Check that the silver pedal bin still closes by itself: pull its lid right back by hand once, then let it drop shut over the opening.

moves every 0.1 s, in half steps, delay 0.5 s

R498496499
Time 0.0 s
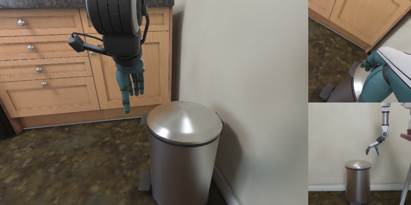C524 R482541347500600500500500600096t515488623i521606624m504606625r487607622e482394316

hold
Rt505503501i500503499
Rt534524502i501513494m500508499r500503499
Rt557554489i503522488m500522494r499512496
R499498497t552580468i505531477m500535486r497525488
Rt514587454m500532484r496527484
Rt485565462m501521486r497519487
Rt478535479m501512489r498510492
Rt487511494i501505495r499508492
Rt493504499
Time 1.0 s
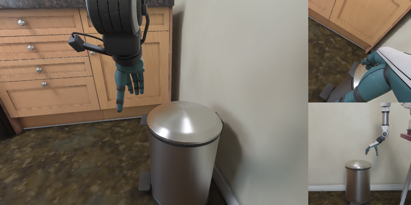C524 R482541347500600500500500600091t550510624i522617619m504616624r487611620e482394316

R496498501500502500500t498501499r499504495
R491502503501506498500t497502499i500503496
R479508506503510499500t499500500i500503496
R470516507503516499500t499501500
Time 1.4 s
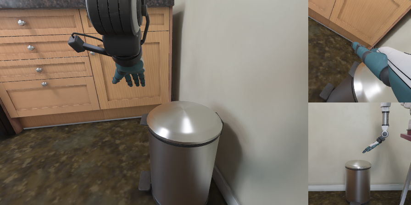C524 R482541347500600500500500600029t563600576i526638604m505650606r483639604e482395316

R461526511503524497500i501503496
R448534519503530497500i500502497
R440540523503534497500i500503496
R439542527504536495500i500502497
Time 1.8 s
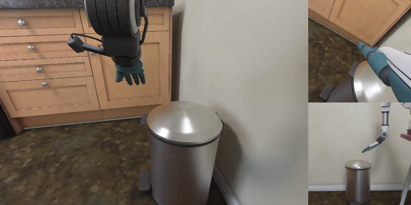C524 R482542348500600500501500600029t557603574i527642599m505653602r482645598e482395317

R438544529504538495500i501503496
R439544533504538495500
R440546536504538495500
R442546538504540493500i500503496
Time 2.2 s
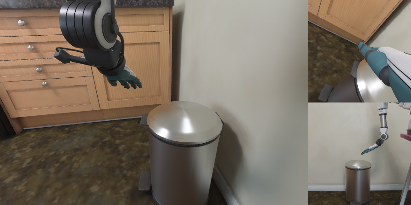C524 R474547351501600502518498598029t556604574i527642599m505653602r482645597e478402327

R444546539504540495500i500502497
R447546540504538495500
R451546541504538495500e452566537
R452548544504538495500i500503496
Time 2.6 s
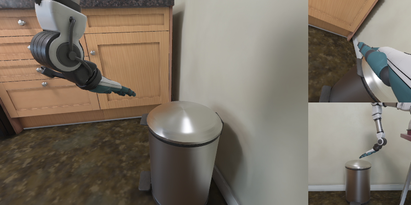C524 R464556356504600503540495592029t556604574i527642599m505653602r482645597e470415342

R458548545504538495500
R463548545504538495500
R466548546506538496500i500502498
R472550548506538496500e463570511
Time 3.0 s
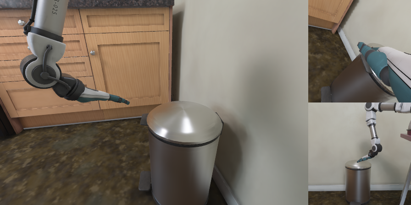C524 R452566364508600504564492576029t556604574i527642599m505653602r482645597e458429353

R480550548504538495500i501502497e468572507
R489552547504538495500i501502497
R498550546506536496500i500500499
R509546543505534497500i500499501
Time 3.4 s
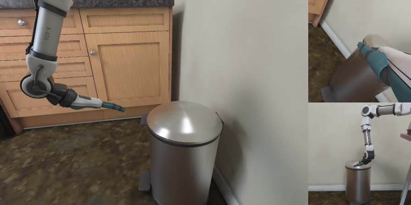C524 R442578375514599503584487552029t556604574i526643598m505653602r482645597e448442360

R520536536503532497500
R522528528503526497500
R519518519503520497500
R515508513503512499500
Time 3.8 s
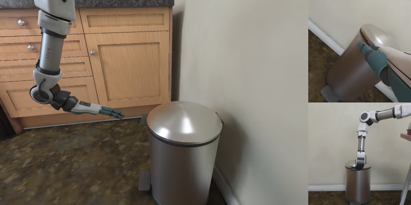C524 R438588384517598502594483530030t556604574i527644596m505653602r482645597e441457361

R508502507503506499500
hold
hold
R501496498500500500500
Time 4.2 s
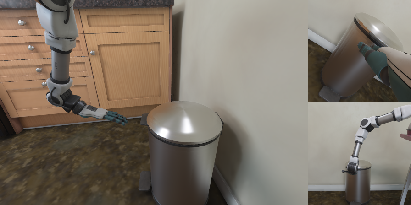C524 R442598393520598500598480503029t556604574i527644597m505653602r482645597e437469360

hold
R504498499
R511502499
R523508499
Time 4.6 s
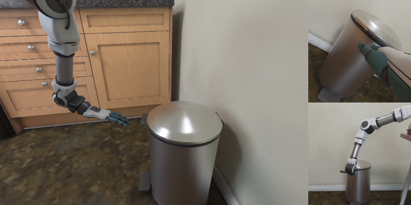C524 R444600395521598500598479497029t556604574i527644597m505653602r482645597e436472359

R537512501
R546512500500502500500
R549512499e524516485
R545508498e524514485
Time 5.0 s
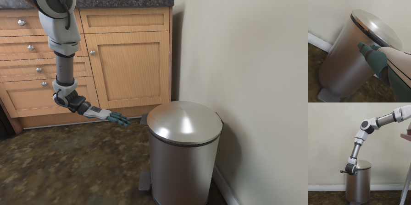C524 R445600395521598499598479497029t556604574i527644597m505653602r482645597e436472359

R536504499
R530498499
R521492498
R515486499
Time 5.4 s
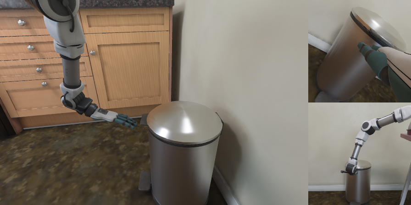C524 R453603395521598499598479496029t556604574i527644597m505653602r482645597e439474358

R509478499
R503472499
R498464499
R498454499
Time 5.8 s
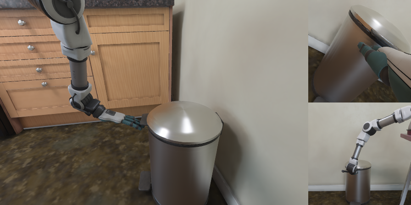C524 R460605395521598499598479496029t556604574i527644597m505653602r482645597e443475355

R500438500
R504420499
R506408500m500502498e531420502
R515394500499500502500m499502497e540406494
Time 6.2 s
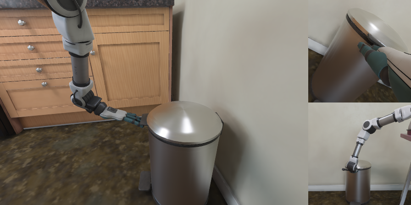C524 R462601395521598499598479496029t556604574i527644597m505653602r482645597e445472355

R521390498499500504500e539400489
R532384498m500503497e539394483
R539386498499500502500m500502498e540398475
R545392498499500504500m500502498
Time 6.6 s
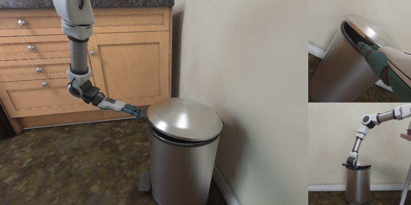C524 R462590395520598499598480496029t556604574i527644597m505652604r482645597e449460357

R553394498
R561396499499500502500m500503497
R566400498499500502500m500503496e536418453
R573406496501500504500m500501498
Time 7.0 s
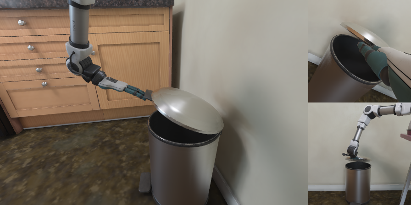C524 R467568395518598500598482496029t556604574i527644597m504653602r482645597e457439355

R579414496
R583420497499500502500m500502497
R589424497499500502500e528452450
R596430495m500502497e531462449
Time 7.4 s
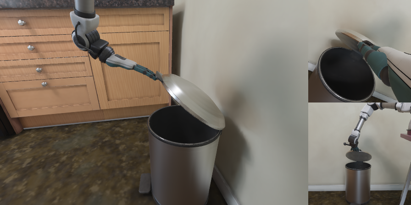C524 R479544394516599499599484496030t556604574i527644597m504654602r482645597e464419348

R598438496501500503500e529474455
R600444496m500501499e526482458
R604452496e527492462
R596464495500500500500e524504472
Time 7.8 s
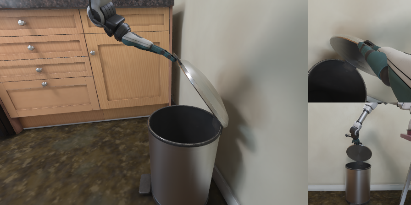C524 R496527394513599499599487496030t556604574i527644597m504653602r482645597e470404337

R592470496e524510476
R579478496500500500500
R569486495
R558490497m500500501
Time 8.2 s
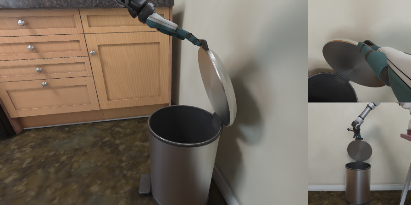C524 R514516393511599500599489496030t556604574i527644597m504654601r482645597e476398326

R549492497m500499501
R537494497
R524496497502500501500m500499501
R511496499
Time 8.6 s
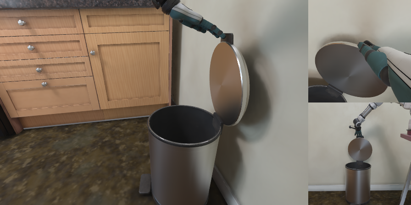C524 R535510392511599499599489496030t556604574i527644597m504654600r482645597e481399321

R504496499
hold
hold
hold
